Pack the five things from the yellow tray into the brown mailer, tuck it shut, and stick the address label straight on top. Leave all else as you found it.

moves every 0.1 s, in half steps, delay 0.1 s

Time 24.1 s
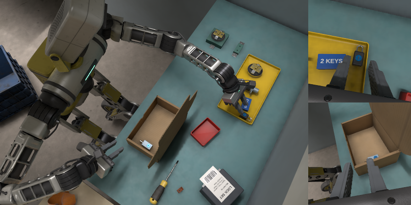C567 R461728304555559559574500432026e365723261 L590759351551578464442500418033e511732421

L525552481
L517544488
L511530493
L504514495
L500506500
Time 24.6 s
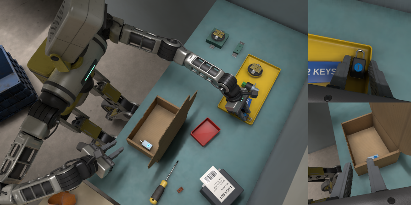C567 R461728304555559559574500432026e365723261 L594770347552578464443500418033e509732411

hold
hold
L500506500502498501493
hold
hold
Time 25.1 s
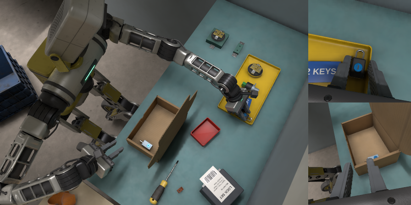C567 R461728304555559559574500432026e365723261 L594770347552578465444500417025e509732411

L500504500500500500493
hold
hold
L498492503
L494468505500500500493
L478448516500502500504
